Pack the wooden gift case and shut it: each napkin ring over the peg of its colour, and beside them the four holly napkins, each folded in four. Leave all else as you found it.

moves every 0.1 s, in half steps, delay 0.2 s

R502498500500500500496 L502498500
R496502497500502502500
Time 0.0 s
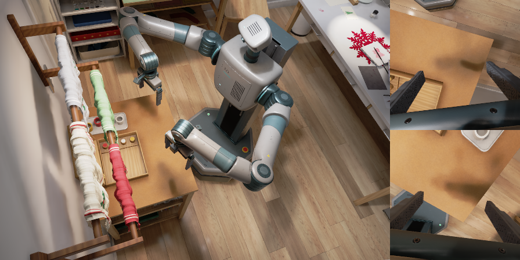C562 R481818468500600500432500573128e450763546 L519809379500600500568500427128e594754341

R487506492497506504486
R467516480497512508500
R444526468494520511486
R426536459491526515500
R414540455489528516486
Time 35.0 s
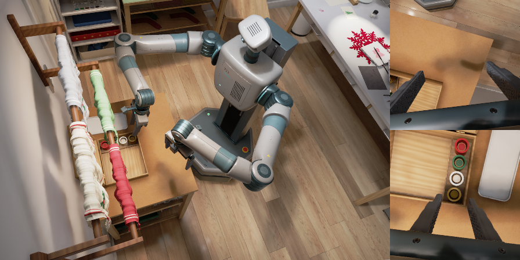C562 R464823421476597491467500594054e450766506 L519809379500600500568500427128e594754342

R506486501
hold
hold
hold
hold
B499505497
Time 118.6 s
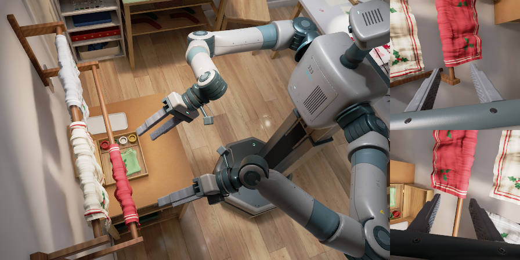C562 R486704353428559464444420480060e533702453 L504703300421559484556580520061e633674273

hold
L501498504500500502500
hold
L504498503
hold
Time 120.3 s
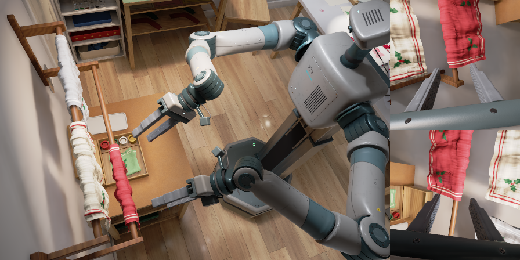C562 R479705350435568466435427478060e535699448 L497705299425564485561576521061e627674275

R437532479511500469500 L437534488505500483500
R446532483508500475500 L443534489504500487500
R458534487 L453532490
R465538492501500492500 L461534491501500496500
R470538495500500498500 L467534492
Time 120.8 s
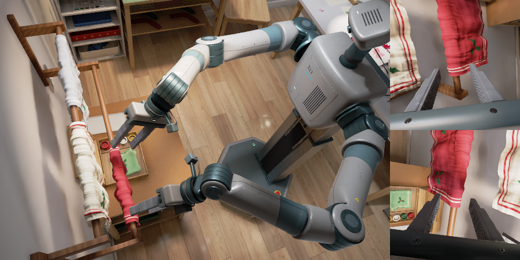C562 R467712345449581471423442473060e541690433 L485713295432572488569569523061e614676284

R474536496 L471532493
R482530497 L476528496
R488522498 L484518497
L492508499
hold
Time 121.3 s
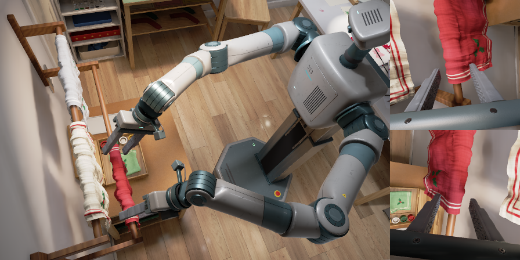C562 R461719343450582471422443473060e543691429 L479719293433573488569568523061e609680287

hold
hold
R503498507500500500497 L501498504500500500497
L501498504
R503498505500500500497 L501498504500500500497
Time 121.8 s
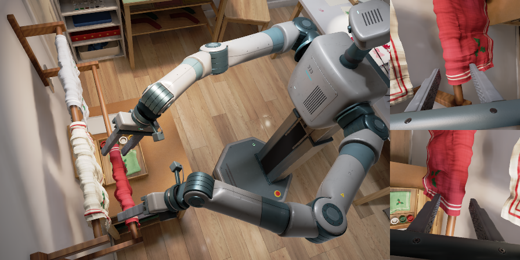C562 R461720343450582472422443473057e543691428 L478720293432573488569568523058e608680287

L503496505500500500497
R505498505500500500497 L503496505500500500497
L503496505500500500497
R505498505500500500497 L504496503500500500497
R503498505 L504498503500500500497
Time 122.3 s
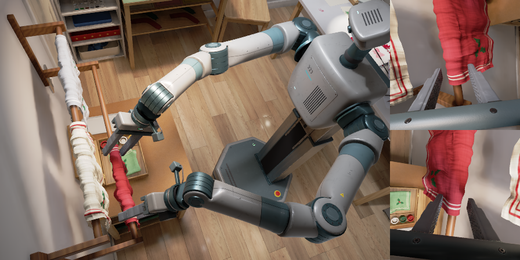C562 R461720343450582472422443473051e543691428 L478720293432573488569568523052e608680287

R503498505500500500497 L502498502500500500497
L501498504500500500497
R505498505498500502497 L501496504500500500497
L503496505500500500497
R503498507500500500497 L503496505498500500497
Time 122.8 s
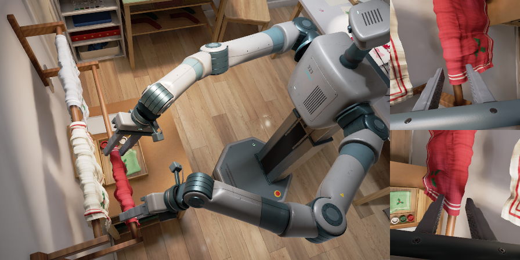C562 R461720343450581471423443473042e543691428 L478720293433573489569568524043e608680287

L503498505498500500497
R503496505500500500497 L504498503500500500497
L504498503500500500497
R503498505500500500497 L501498504500500500497
L501496504500500502497
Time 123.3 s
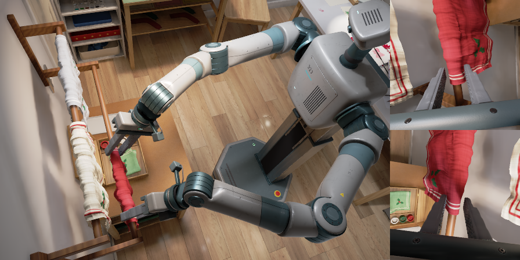C562 R461720343450582472423443473033e543691428 L478720293433573488570568523035e608680287

R503498505500500500497 L501496504500500502497
L504498503500500500497
R506498503500500500497 L503498505500500500497
R505498505 L503498505500500500497
R505498505498500500497 L501496504500500500497
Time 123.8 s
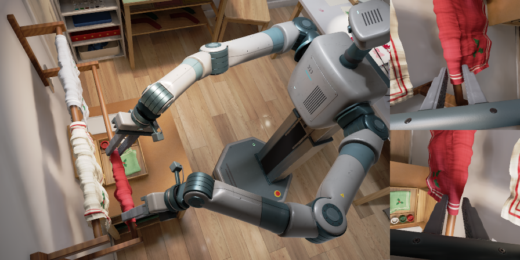C562 R461720343450582472422443473027e544691428 L478720293432573488569568523028e608680287

L501496504500500500497
R503498505500500502497 L501496504500500500497
L503498505500500500497
R501496504500500502497 L504498503500500500497
L504498503500500500497
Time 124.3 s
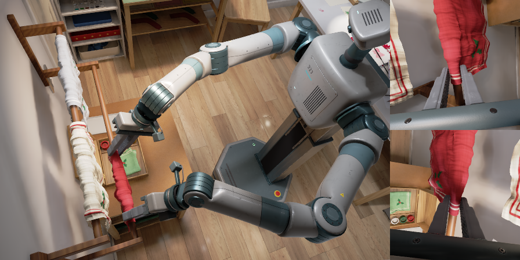C562 R461720343450582472423443473020e543692428 L478720293432573489569568524021e608680287

R501496504498500500497
L502498502498500500497
hold
hold
hold
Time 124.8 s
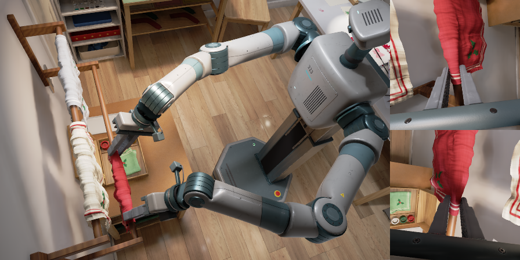C562 R461720343450582471422443473020e543692428 L478720293432573488569568524021e608680287

hold
R503494505 L504496503
hold
R505490507 L505494505
R507488507 L507492505
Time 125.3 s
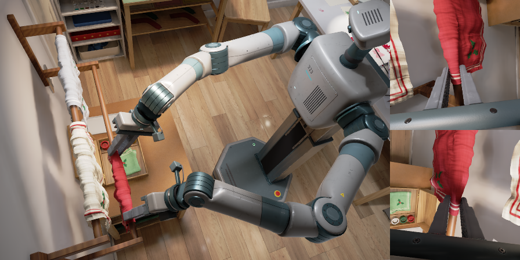C562 R461720343450582471422443473020e543692428 L478720293432573488569568524021e608680287

R507486507 L509490506
R509486508 L509488506
R509484508 L509488508500500500497
R509484508 L511488508e497490506
R509486508 L511486508e497492506
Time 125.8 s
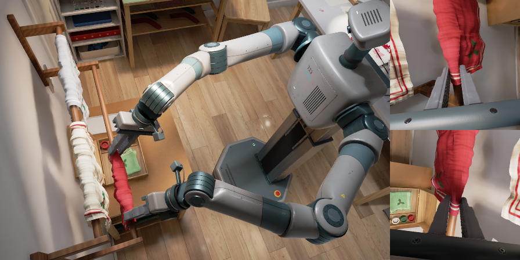C562 R462719343450582471422443473020e543692429 L479719293433573488570568524020e609680287

R509486508 L511486508
R509486506500500502500 L511488508
R507488505500500502497 L509488506498500500497
R505494505500500500497 L505494505498500500497
R505496505500500500500 L503496505
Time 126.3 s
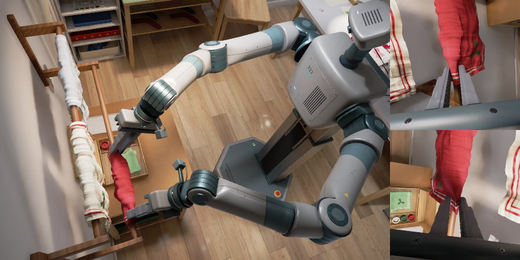C562 R463716344450581471423443473014e543691430 L481717294433573488569568524014e610677286

R505494505500500500497 L505494505500500500497
R507492505 L507492505
R509490508500500500497 L509490506500500500497
R509490506 L509490506
R507492505500500500497 L507492505500500500497
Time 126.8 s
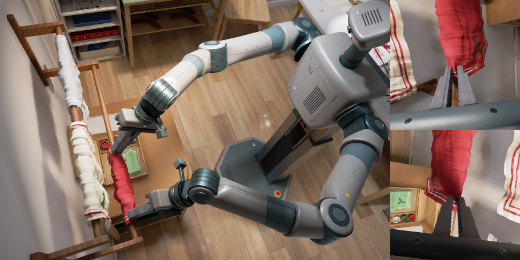C562 R464716344450582472422443473007e542691430 L481716294433573488569568524007e611677286

R507494505 L505494505
hold
R505496505 L503496505
hold
hold
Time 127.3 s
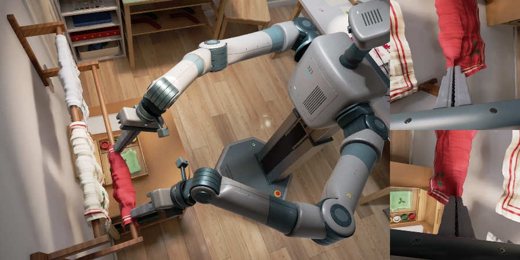C562 R464715344450582472422443473002e542691431 L482716295433573488569568524002e611677286

hold
hold
R505496505
hold
hold
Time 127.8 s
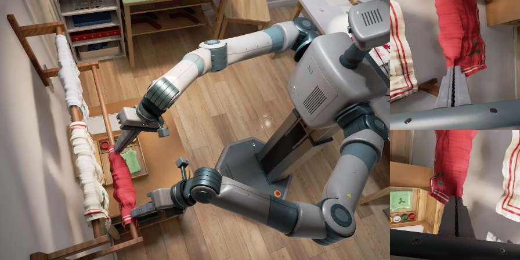C562 R464715344450582472422443473002e542690431 L482715295433573488569568524002e611677286

hold
hold
hold
hold
hold
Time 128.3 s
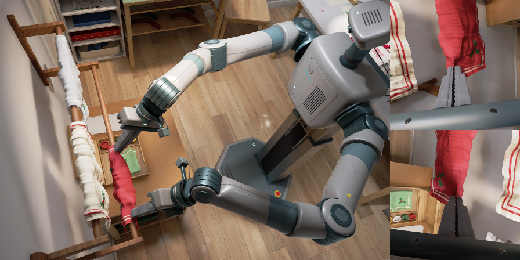C562 R465714344450582472422443473002e542690431 L482715295433573488569568524002e611677286

hold
R503494505500500502497 L503492505500500500497
R503488505 L503486505
R505478505497500504500 L503476505
R505468505497500504500 L503468505
R507460507497500506500 L505458505
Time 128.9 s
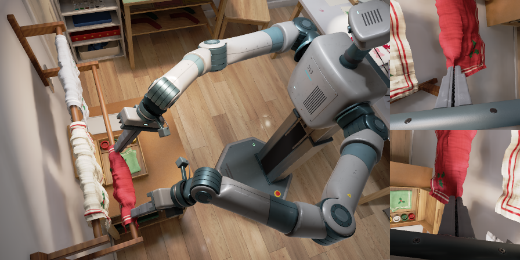C562 R465713344449581472423442473002e542690431 L482714295433573488570568524002e611676286

R507452507497500508500 L505450505
R507450507497500508500 L505446505
R505448505497500508500e504472503 L503446505500500498500
R505448505497500508500 L503446505
R507448505497500508500 L505446505
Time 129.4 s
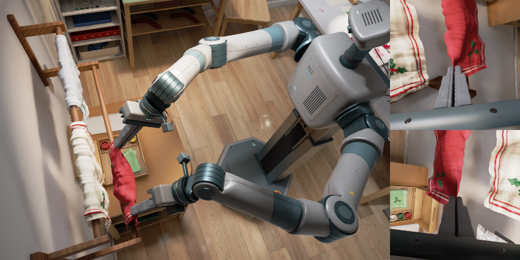C562 R465705345446578470425438475002e542687433 L483706295433573488570568524002e611672288

R509448506497500508500 L507446505
R513446506499500508500 L511442508
R519442509499500508500 L517440509
R524440512 L523438510
R530438515 L530436513500500502500
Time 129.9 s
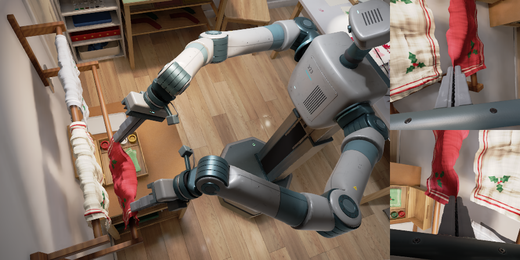C562 R467694345441575469429434476002e542682435 L484695295433574488570567524002e611666290

R534438518498500502500 L534440516
R541448523 L541448521
R548460530500500500500 L548460530
R556476540500500498500 L556476540501500496500
R565490547503500496500 L565488545
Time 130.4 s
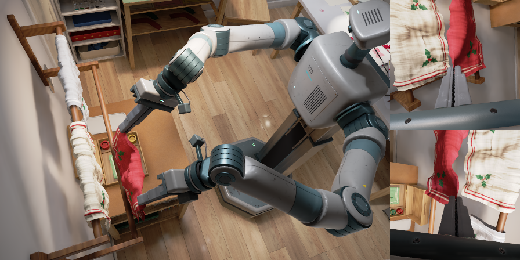C562 R473683348440573468430432476002e541677438 L490683298433573488570568524002e615661288

R570500552503500494500 L570498552501500494500
R570506554503500492500 L570504554501500494500
R563516557501500492500 L563514557503500492500e522492489
R555528560501500492500e479528551 L555528558503500492500
R544546564503500492500e478524569 L544544562503500492500
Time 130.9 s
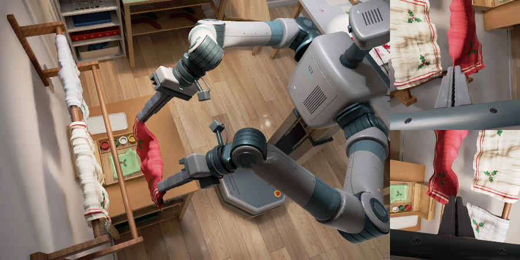C562 R487682358442575469429434476002e537681447 L504682308435575488571566524002e623658284

R534560566503500492500e478514582 L534558566503500492500
R527570569504500490500e480514586 L529566570503502492500
R525572571e482524584 L525570569503502492500
R524568565503500492500e486530573 L524566565501500492500
R523560557503500492500e491520569 L521560558501500494500
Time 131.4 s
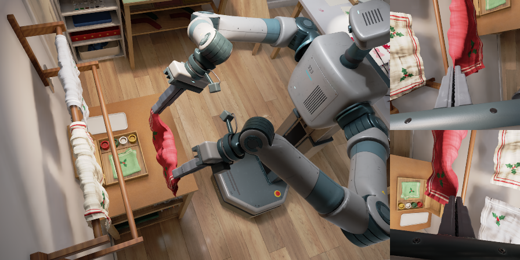C562 R494692370445578470426438475002e532685464 L511692320438578490574562525002e624660283

R517544543e494512550 L517544543501500496500
R513530531e496510534 L513530531
R509516518e499506520
R507508507500500498500e499506504 L505506509502500498500
hold
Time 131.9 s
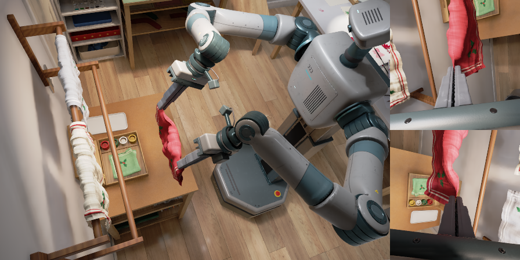C562 R497703379448580471424441474002e531688474 L515703329441580491576559526002e621661284

R502498502
R502498502
hold
hold
hold
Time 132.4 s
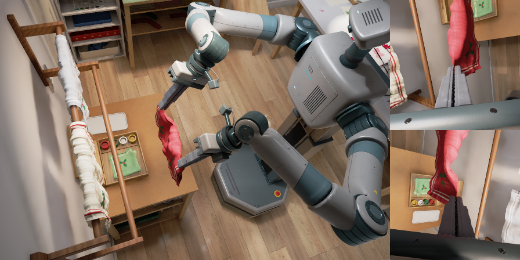C562 R498703380448581471423441474002e531688475 L515704330441581491577559526002e621662284

R500496500 L504498501
hold
hold
L502498500
hold
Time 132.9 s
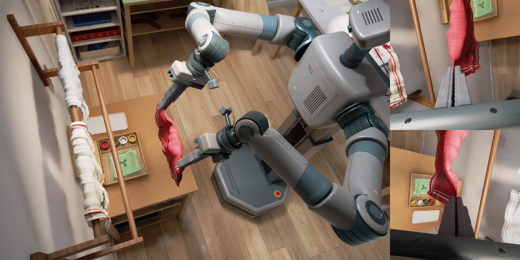C562 R497703379448581471423441474002e531688474 L515704330441581491577559526002e621662284

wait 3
R504504503 L504502503
R504514503e500518500 L504512503e493516503
R502528502e500532500 L504528503e493532503
R502542502e500546498 L502542502e493546503
R502554502e500556500 L502554502e494556501
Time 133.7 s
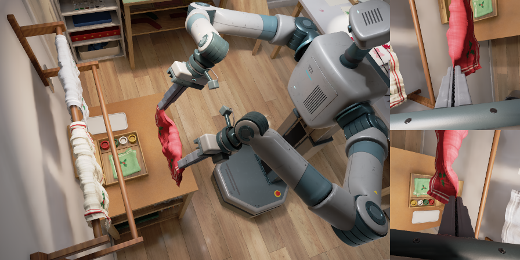C562 R498705380448580471423441474002e531690474 L515705329441581491577559526002e621664284

R502560502e500560500 L502560502e494558501
R502558502e500560500 L502558502e494558501
R504552503e500556498 L502552502e493556503
R504550503e500556498 L504550503e493556503
R504548503e500554498 L504548503e493554503
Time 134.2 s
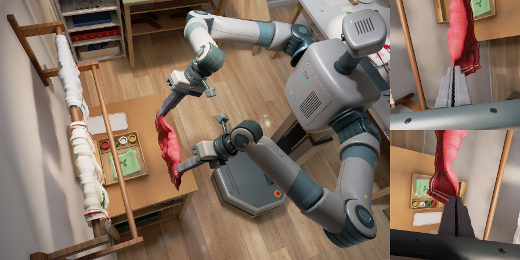C562 R497717380448581471423441474002e531701475 L515717329441581491577559526002e621675284

R502546502e500552498 L504546503e493552503
R502546502e500552498 L502546502e493552503
R502546502e500552498 L502546502e493552503
R504548503e500552498 L502548502e493552503
R504544503e500550498 L502544502e495552503
